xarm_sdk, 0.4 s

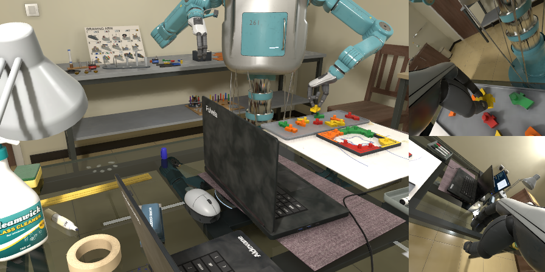R 439 -230 290, 0 0 -100, 97 26 0, 31, tips 15 24 124, 24 70 125, 6 70 125. L 324 231 80, 0 0 -100, 12 99 0, 2, tips 15 -34 124, 16 -58 125, 7 -44 71. Base. Camera 1711 6 469, -91 -16 -37, -17 99 -1
right.set_servo_cartesian([438.9, -229.7, 289.7, -180.0, 0.0, 104.8])
right.set_gripper_position(279)
right.move_thumb(15.2, 23.8, 124.0)
right.move_index(23.6, 70.3, 124.9)
right.move_middle(6.1, 70.3, 125.0)
left.set_servo_cartesian([324.3, 230.8, 80.2, 179.8, -0.2, 173.2])
left.set_gripper_position(18)
left.move_thumb(15.1, -33.8, 124.2)
left.move_index(15.8, -57.9, 125.5)
left.move_middle(6.6, -43.8, 70.8)
base.move(0.0, 0.0, 0.0)

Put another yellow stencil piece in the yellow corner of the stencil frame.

right.set_servo_cartesian([438.7, -229.6, 289.7, -180.0, 0.0, 104.8])
right.set_gripper_position(282)
right.move_thumb(15.3, 23.6, 123.9)
right.move_index(23.6, 70.4, 124.9)
right.move_middle(6.1, 70.3, 124.9)
left.set_servo_cartesian([381.1, 273.7, 85.0, 179.8, -0.1, 209.9])
left.set_gripper_position(5)
left.move_thumb(15.2, -35.5, 123.5)
left.move_index(16.1, -55.6, 125.4)
left.move_middle(6.6, -43.7, 71.1)
base.move(-0.1, -0.1, 0.0)
